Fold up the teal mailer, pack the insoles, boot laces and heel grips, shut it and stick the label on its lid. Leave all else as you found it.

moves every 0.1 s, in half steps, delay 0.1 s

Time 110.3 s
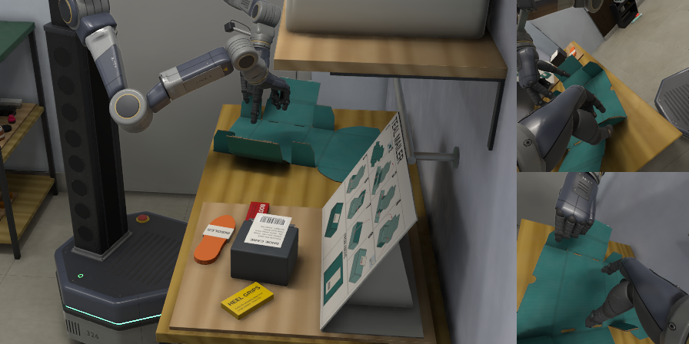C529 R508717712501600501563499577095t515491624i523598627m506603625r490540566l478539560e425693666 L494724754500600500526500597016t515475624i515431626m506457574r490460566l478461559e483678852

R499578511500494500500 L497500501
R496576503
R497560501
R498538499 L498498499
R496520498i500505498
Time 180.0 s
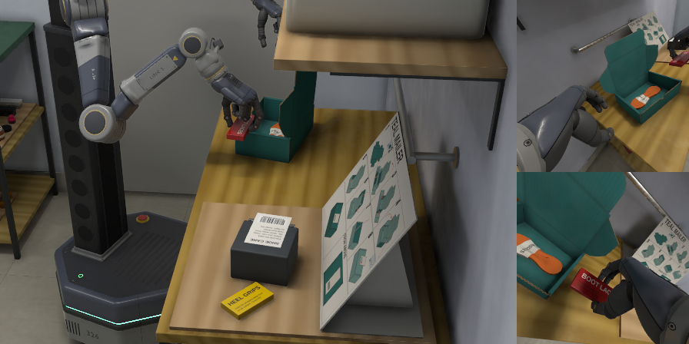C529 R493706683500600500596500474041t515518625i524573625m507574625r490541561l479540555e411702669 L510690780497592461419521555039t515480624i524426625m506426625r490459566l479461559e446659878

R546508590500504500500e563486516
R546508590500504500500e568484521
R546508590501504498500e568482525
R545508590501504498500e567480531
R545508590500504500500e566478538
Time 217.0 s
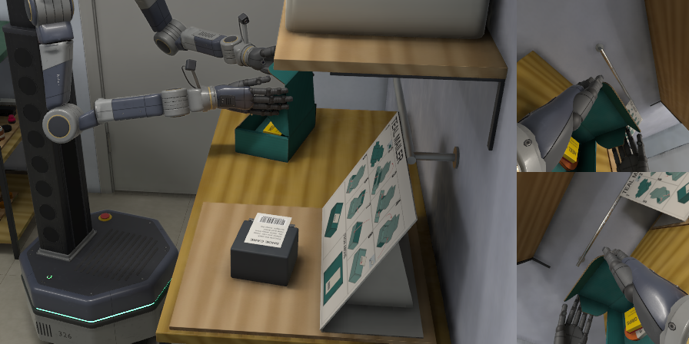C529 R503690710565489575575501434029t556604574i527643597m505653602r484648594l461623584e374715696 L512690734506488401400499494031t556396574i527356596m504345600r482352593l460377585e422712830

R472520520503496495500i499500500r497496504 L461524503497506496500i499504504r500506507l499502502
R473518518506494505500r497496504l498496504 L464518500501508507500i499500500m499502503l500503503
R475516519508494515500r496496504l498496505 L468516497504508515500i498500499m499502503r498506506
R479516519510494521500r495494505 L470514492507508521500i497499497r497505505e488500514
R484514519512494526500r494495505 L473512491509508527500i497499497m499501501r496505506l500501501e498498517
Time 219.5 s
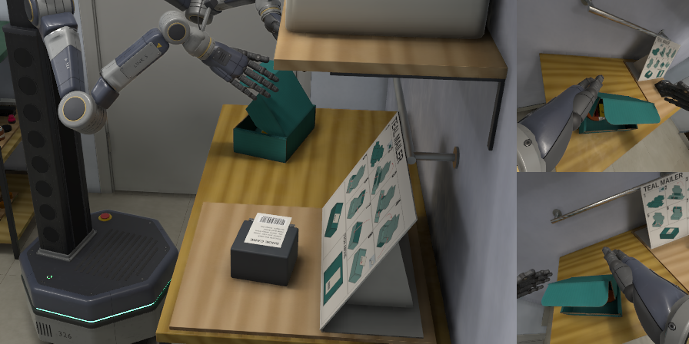C529 R494681704530571564582515445029t556604574i526643597m504653602r482645597l460623585e399689661 L511689750457555429410470531030t556396574i527357597m504346602r482355597l461377585e455683846

R517484511469488509500e553436480 L529510488522526491500
R517484511467488508500 L530512486522526491500
R516484513469486509500 L530512486520524492500
R519488516469486509500 L529512488520524492500
R521492522467488508500 L527514487520526492500
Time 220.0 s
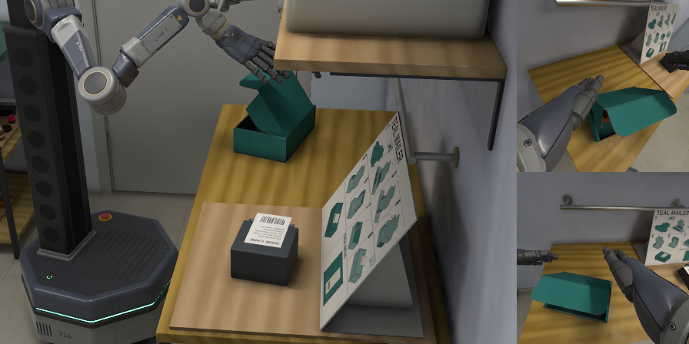C529 R499678707516589542588507452029t556604574i526643597m504653602r482645597l460623585e413672659 L519693747447571453417469547030t556396574i527357597m504346602r482355597l461377585e468671835

R521496530467488508500 L525518481520526492500
R522500536469486509500 L522526478522526491500
R523502539469486509500 L514540471522526491500
R523504539467488508500e550450539 L506552465521524490500
R525504539467488508500e549450545 L502558461521524490500
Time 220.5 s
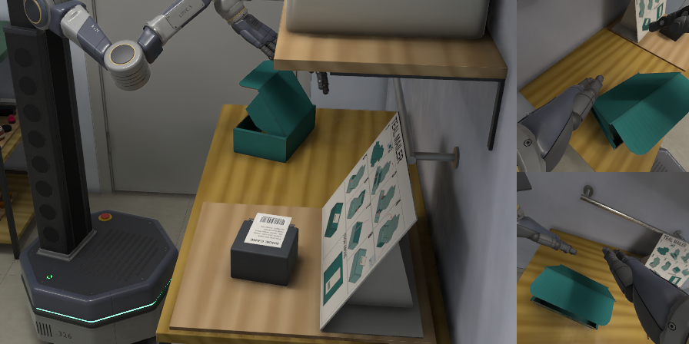C529 R506678715504599514593501462029t556604574i526643597m504653602r482645597l460623585e427659667 L524703741444581483429464560030t556396574i527357597m504346602r482355597l461377585e475662817

R521502538471488508500 L500554464520522492500
R512502521484492505500 L499530479512514495500
R502500505496498500500
R496498500 L497498501
L496498500
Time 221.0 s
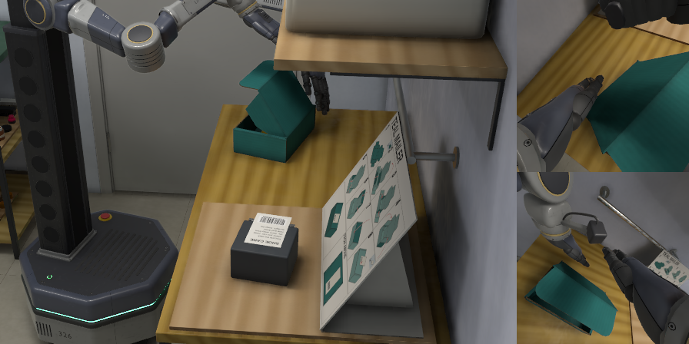C529 R509679720500600500595500468029t556604574i526643597m504653602r482645597l460623585e433653673 L525711737446584496434460564030t556396574i527357597m504346602r482355597l461377585e475659805

hold
hold
L496498500
R496498498 L493498501
hold
L496498503
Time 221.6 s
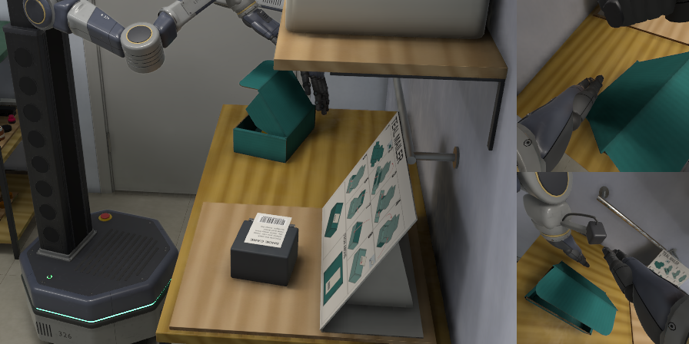C529 R509679719500600500595500467029t556604574i526643597m504653602r482645597l460623585e433654673 L524711737446584496434460564030t556396574i527357597m504346602r482355597l461377585e475660806

hold
hold
Rt504497502i500498503
Rt520478513i499490511m500492507r500490509l501498502
R497498501t520449532i499478520m501481516r503446524l503479515
Rt497422544i498469522m502464520r506406502l512436513
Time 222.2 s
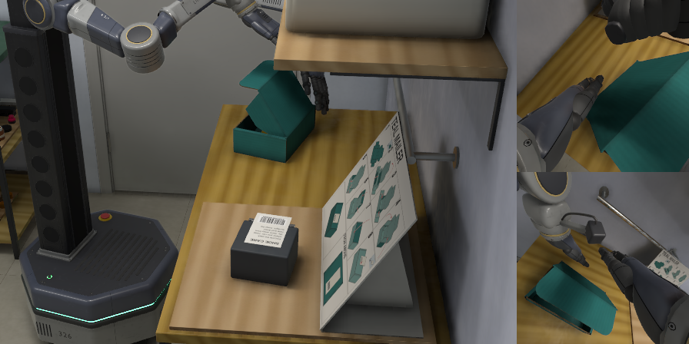C529 R509679719500600500595500467040t573585586i526634607m505645609r483630609l461618590e433654673 L525711737446584496434460564030t556396574i527357597m504346602r482355597l461377585e475660806

Rt452408539i499477515m502464516r507410462l518421482
Rt445433522i499482509r506447450l514441459
Rt455458504i499492504m500487503l509478461
Rt480482496l505499483
Rt491496499i500496502m500496500r500501494l501500495
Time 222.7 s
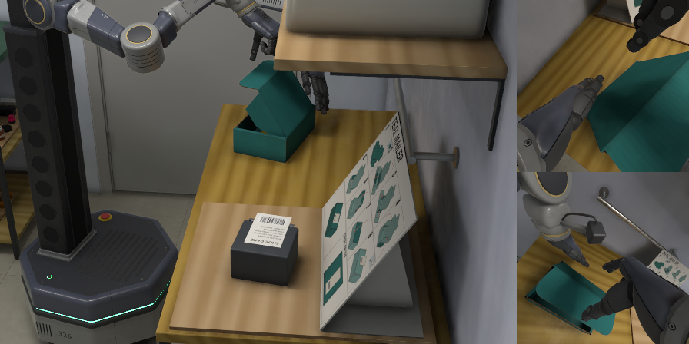C529 R509679719500600500595500467096t521493625i524607624m506609625r490539571l478539562e433654673 L525711737446584496434460564030t556396574i527357597m504346602r482355597l461377585e475660806

R500504500501502503500t496509500i500488501m500489499r500501496 L489514504500504500500
R502510501502504510500t498513501i500488501m500488500l500500499 L479538507500512500500
R502514501504506513500t499511500i500489500m500488500r500500499 L476542508500512500500
R502516501506506514500t500503500i500496500m500495500 L479524510500506500500e496514512
R503518499504506513500t500501500i500497500m500495500 L483510507e500504513
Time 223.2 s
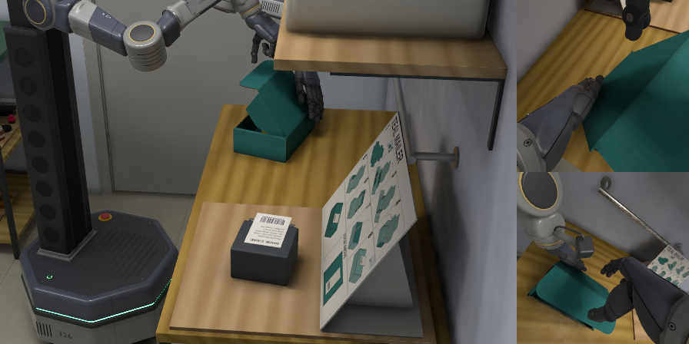C529 R509682719491600504593510464075t515503624i524592625m506593625r490540566l479539559e434654676 L521718739446584500439460568030t556396574i527357597m504346602r482355597l461377585e474664809

R503516499505504512500t500504500m500498500 L487506503
R502522501504504509500t500501500m500497500 L493504501t499499500
R500532500
R487550504501502503500m500499500
R467568512e485540490
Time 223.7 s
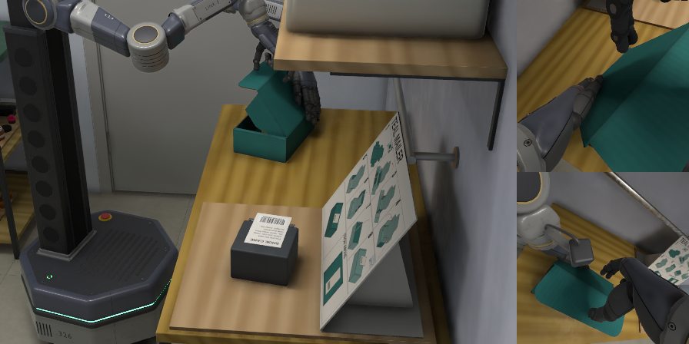C529 R509691720484598507590518461072t515503625i524590626m506590625r490540566l479539559e435657678 L519719739446584500439461568029t556396574i527357597m504346602r482355597l461377585e474665810

R470562512 Lt500500501
R484540505499498497500
R497524501496500494500t500501500 L496498500t501501500
R504520497496500491500
R504518496496500489500t500502500 L496500503t499500500
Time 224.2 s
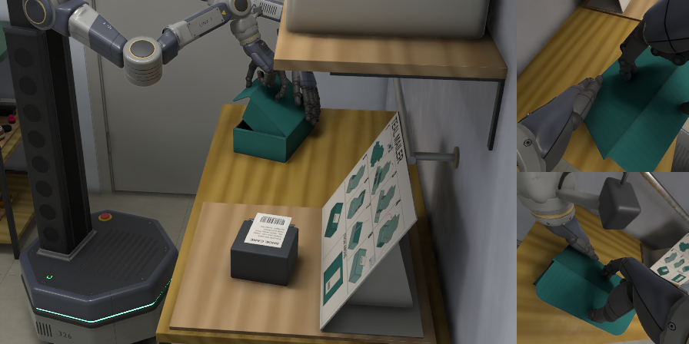C529 R506702721487599505591514461074t515501624i524590626m506590625r490540566l479539559e432664676 L519719739446584500439460568030t556396574i527357597m504346602r482355597l461377585e474665810

R506516496496500489500t500503500 L495500502
R506514496t500504500
R509516496499500497500 L495500502
R512514495497500496500t500505500
R512512495496500494500t500506501 Lt501500500l499499499
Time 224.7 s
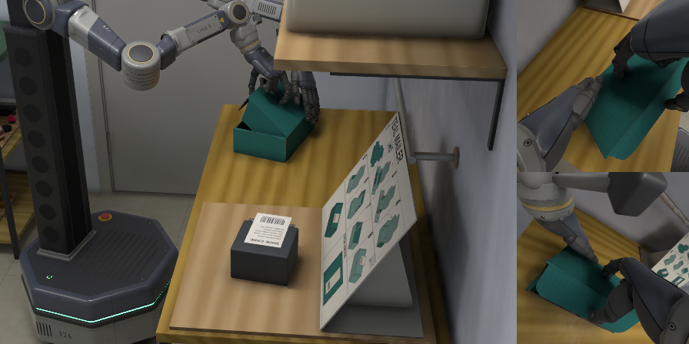C529 R508706720492600504592509461075t515500624i524590626m506590625r490540566l479539559e431666675 L519719739446584500439461568030t555396575i527356595m504346602r482355597l460377585e474665811

R507508495498500495500t500507501 Li500502502
Rt500507501 Ll499499499
R501500498t500508501 Li500502503l500501500
Rt500509501 Li501502503l500501501
Ll500501501
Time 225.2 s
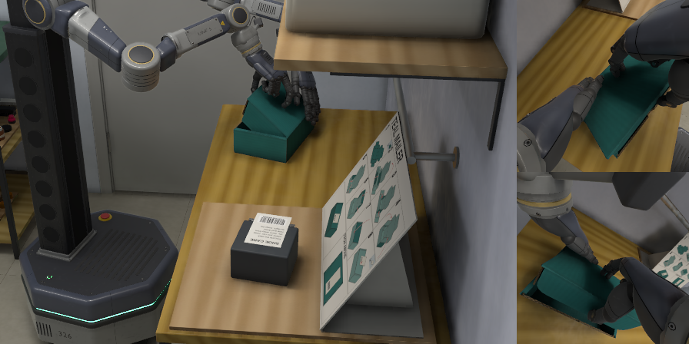C529 R509707720494600502592506461074t515501624i524590626m506590625r490540566l479539559e430667676 L519719739446584500438461568031t556396575i526355595m504346602r482355597l460377584e474665811

Ll500501501
Rt501509500
hold
R501502498498500495500
R496508500496500489500 Li501503504
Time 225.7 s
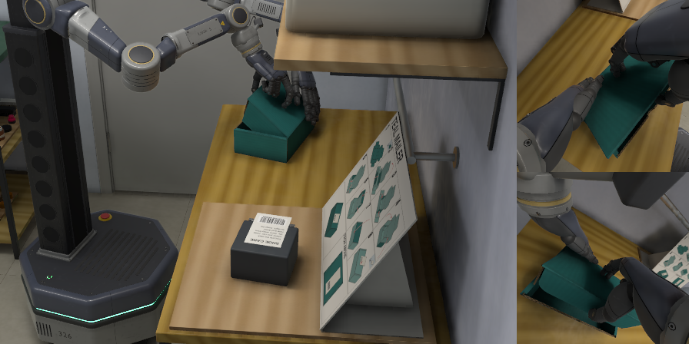C529 R510707720496600502592505461072t515504624i524590626m506590625r490540566l479539559e430667675 L519719739446584500438461568031t556396575i527355595m504346602r482355597l460378585e474665811

R492514503493500483500e489512490
R489520504489500477500e484516487 Li501504505
R487522504488500474500 Li501506506
R484524505490500475500t501506501 Li501506506
R487524504493500483500t501505501
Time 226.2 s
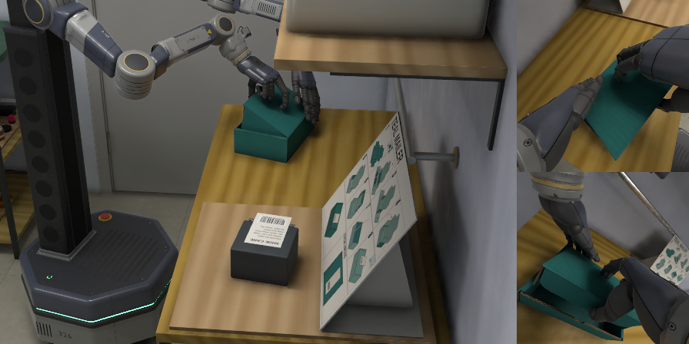C529 R507712721515599494591484462070t515505624i524590626m506590625r490540566l479539559e425673672 L519719739446584499438461568030t556396575i527356597m504346602r482355597l460378585e474665811

R491520504499500497500 Li501504504
R495514502504502509500t501504501
R496514500510502521500
R497516501512500529500t502503500i501500500m500499501
R497520501513500531500t501507500i500496500m500495501r500500499
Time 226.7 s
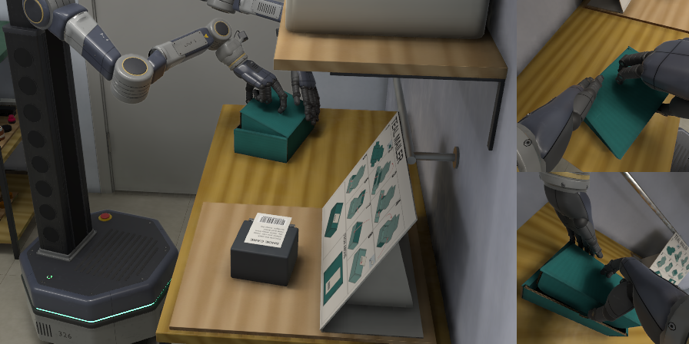C529 R506714721508600497592492461076t515502625i524592625m506593624r490540566l479539559e426673674 L519719739446584499438461568030t556396575i527356596m504346602r482355597l460378585e474665811

R492514503512500529500t500511500i500495500m500494501r500500497l500500498e513486509 L503492499
R475488510512500529500t500513500i500494500m500493501 L527470496498502499500
R453468519512500530500t500514501r500500497l501500497 L539452502493502496500i501504504
R441468524512500526500t500513500i499492501m500490501r500500497 L518450531486500493500i500499499
R437478527510500521500t500513500i499492501m500490501r500500497l501501498 L491458563480498490500i499497497
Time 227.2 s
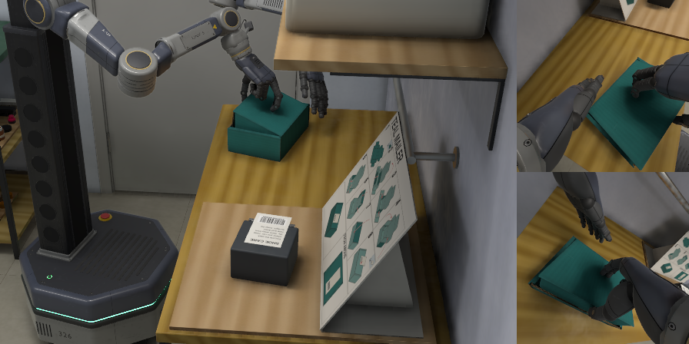C529 R498710724487599506591514461067t516508625i524589625m506592624r490540562l479539556e428670674 L525712741448585496438465570028t556396575i528360600m504346602r482355597l460378585e475662812

R453502521506500514500m500491500r500500497l500501498 L480462584474496489500
R475528514t500506499i500496500m500493500r500500497l500500498e496512500 L476462593471496487500e458544620
R486544506t499503499i500497500m500495500l500500498 L476462593471498487500i500499499
R489548504t500502499i501498500m500496500r500501498l500501498 L475464590472498488500
R496530500t500498500i500501500m500500501r499502499l500501499 L477464591472498488500
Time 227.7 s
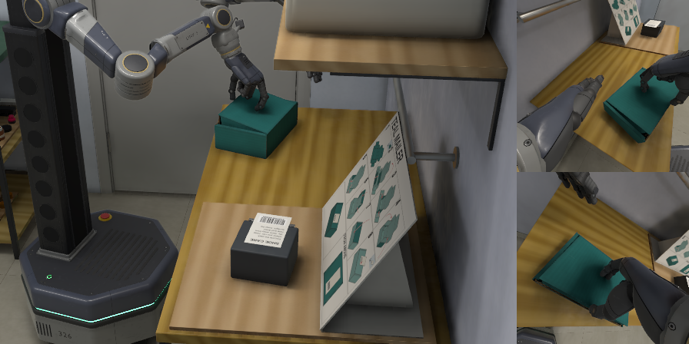C529 R492715727483598508590519461059t515512624i523586625m506586625r490540559l479540553e426673674 L519701765459587471433493574030t556396575i527357597m504346602r482355597l460378585e462675843

Rt500492500i501505500m500504501r500500505l500499504 L476464589474498489500
R493482501496498494500i501506500 L483476556483500494500
R491462500493498483500t500496500i501505500m500502500 L493492519
R483454485492496476500t500490500i500509500m500509500r500500502l500500502
R473456469492490476500t500490500i500509500m500510500r500500502l500500502e470492453
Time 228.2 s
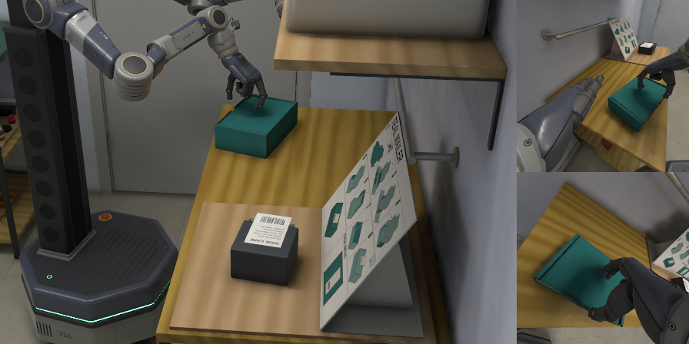C529 R491710726493600503592508462074t515503625i524593626m506591626r490540564l478539557e424673671 L517696777464584460432506573030t556396575i527357597m504346602r482355597l460378585e453681851

R466458461492486476500e460492446 L496498496500500500500e503494504
R466456461494486477500i500502500r500500502
R467458463494486477500t500499500l501500501 L497498501
R468460461492486476500
R468462461492488476500
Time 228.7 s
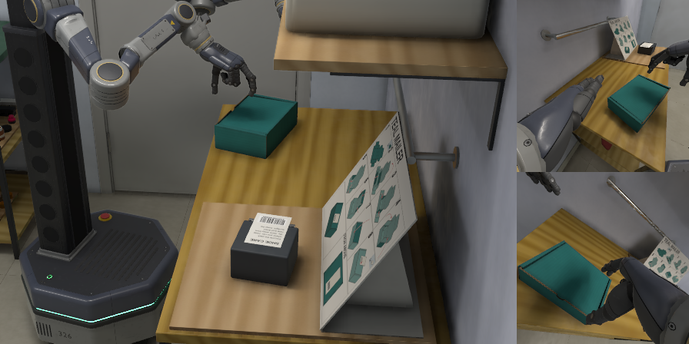C529 R484699717514599497596486474090t515494624i524600626m506599626r490540566l479539559e414672660 L516696777464584460432506573030t556396575i527357597m504346602r482355597l460378585e453680852

R467464463493488479500e438494458
R479476476496492487500
R491490491
hold
hold
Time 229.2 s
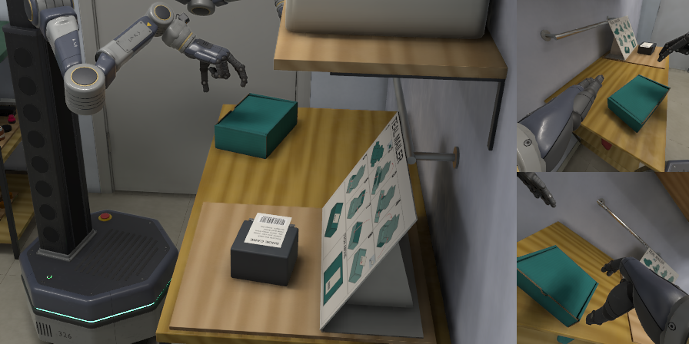C529 R479693710527596495594472482090t515494624i524600626m506599626r490540566l479539560e402671651 L516696777464584460432506573030t556396575i527357597m504346602r482355597l460378585e453680852

hold
hold
hold
L498496499
hold
hold
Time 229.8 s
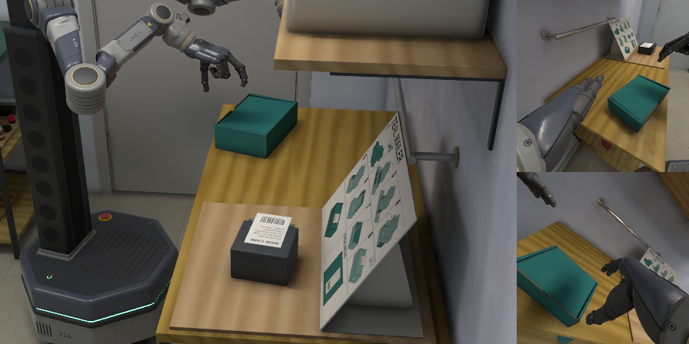C529 R479693710527596495594473481090t515494624i524600626m506599626r490540566l479539560e402671651 L516696777464584460432506573030t556396575i527357597m504346602r482355597l460378585e453680852

hold
Lt502501500i500501501
Lt517516509i499508509m501506505r500507507l500501501
Lt522544528i498518518m501520516r502542523l501514512
Lt503574543i498527521m502531520r505588509l510558516
Lt462591543i498526518m502539517r507595466l518580489
Lt441577524m501529509r506562447l516564464
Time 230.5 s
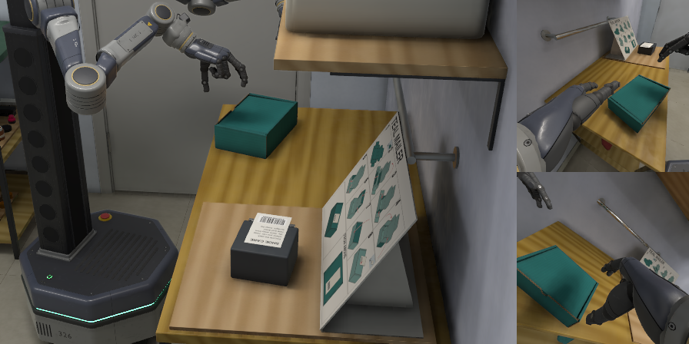C529 R479693710527596495594473481090t515494624i524600626m506599626r490540566l479539560e402671651 L516696777464584460432506573059t573449609i525378616m506371620r485421618l465414604e453680852

Lt452546507i499512506r503519458l513528462
Lt475522497l506504481
Lt492508497r500500498l501501493
Lt496504498r500500499l499500496
L493500505496502496500t497490501i500507501m500508500l500499497
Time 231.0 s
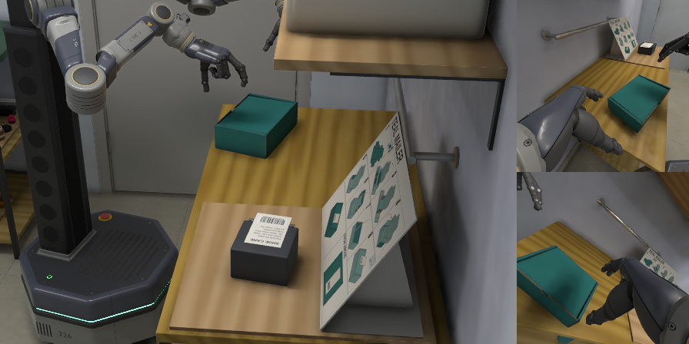C529 R479693710527596495594473481090t515494624i524600626m506599626r490540566l479539560e402671651 L516696777464584460432506573096t518511623i524394624m506393625r490460567l479462562e453680852

L483500516488506485500t498482501i500512501m500512500
L474500525483510476500t499483501i500513500m500512500
L472500529480510472500t500487500i500511500m500512500
L475500528480510472500t500487500i500512500m500512500
L476502526482512473500t500487500i500513500m500512500
